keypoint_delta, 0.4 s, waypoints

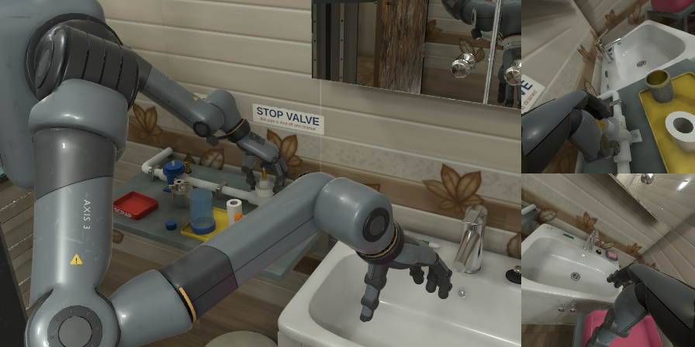R 173 604 716, 0 100 1, 82 0 57, 96, tips 17 -13 122, 29 106 123, 6 107 125, -18 107 121. L -25 751 1320, 0 100 1, -98 0 18, 38, tips 15 -20 124, 26 -75 124, 6 -74 124, -13 -40 59. Base. Camera 819, -2 48 88, 100 5 0

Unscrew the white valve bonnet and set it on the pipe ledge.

R500500501501499499501500498 L502500498516500478484500522t504480495i499511498m500510497r500499498 B500500500
